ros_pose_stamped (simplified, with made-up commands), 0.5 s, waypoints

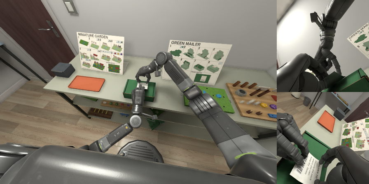R 534 44 896, 0 1 -100, 10 100 1, 37, tips 15 21 124, 24 73 125, 6 73 125, -10 40 66, -21 39 60. L 464 45 898, 91 4 -42, -42 -3 -91, 0, tips 15 -42 123, 23 -53 125, 6 -53 124, -10 -43 56, -22 -41 51. Base. Head 8 52. Camera 81 11 1386, 58 9 -81, 14 -99 0
right_pose: {position: {x: 0.5344, y: 0.0439, z: 0.8957}, orientation: {x: -0.049, y: -0.999, z: -0.005, w: 0.000}}
right_gripper: {position: 0.0369}
right_thumb: {thumb_x: 0.0150, thumb_y: 0.0209, thumb_z: 0.1240}
right_index: {index_x: 0.0239, index_y: 0.0729, index_z: 0.1251}
right_middle: {middle_x: 0.0062, middle_y: 0.0727, middle_z: 0.1252}
right_ring: {ring_x: -0.0095, ring_y: 0.0397, ring_z: 0.0657}
right_little: {little_x: -0.0209, little_y: 0.0387, little_z: 0.0599}
left_pose: {position: {x: 0.4641, y: 0.0447, z: 0.8982}, orientation: {x: -0.610, y: 0.580, z: -0.376, w: 0.388}}
left_gripper: {position: 0.0000}
left_thumb: {thumb_x: 0.0149, thumb_y: -0.0417, thumb_z: 0.1234}
left_index: {index_x: 0.0228, index_y: -0.0532, index_z: 0.1248}
left_middle: {middle_x: 0.0059, middle_y: -0.0527, middle_z: 0.1244}
left_ring: {ring_x: -0.0103, ring_y: -0.0428, ring_z: 0.0558}
left_little: {little_x: -0.0220, little_y: -0.0415, little_z: 0.0510}
base: {forward: 0.0000, left: 0.0000, turn_left: 0.000}
head: {pan: 0.143, tilt: 0.906}

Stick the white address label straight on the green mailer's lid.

right_pose: {position: {x: 0.5339, y: 0.0426, z: 0.8758}, orientation: {x: -0.049, y: -0.999, z: -0.005, w: 0.000}}
right_gripper: {position: 0.0367}
right_thumb: {thumb_x: 0.0151, thumb_y: 0.0206, thumb_z: 0.1239}
right_index: {index_x: 0.0239, index_y: 0.0724, index_z: 0.1250}
right_middle: {middle_x: 0.0062, middle_y: 0.0723, middle_z: 0.1252}
right_ring: {ring_x: -0.0096, ring_y: 0.0403, ring_z: 0.0652}
right_little: {little_x: -0.0207, little_y: 0.0386, little_z: 0.0600}
left_pose: {position: {x: 0.4623, y: 0.0443, z: 0.8955}, orientation: {x: -0.614, y: 0.586, z: -0.368, w: 0.381}}
left_gripper: {position: 0.0003}
left_thumb: {thumb_x: 0.0161, thumb_y: -0.0534, thumb_z: 0.1188}
left_index: {index_x: 0.0218, index_y: -0.0479, index_z: 0.1227}
left_middle: {middle_x: 0.0053, middle_y: -0.0476, middle_z: 0.1217}
left_ring: {ring_x: -0.0097, ring_y: -0.0415, ring_z: 0.0569}
left_little: {little_x: -0.0211, little_y: -0.0410, little_z: 0.0523}
base: {forward: 0.0000, left: 0.0002, turn_left: 0.000}
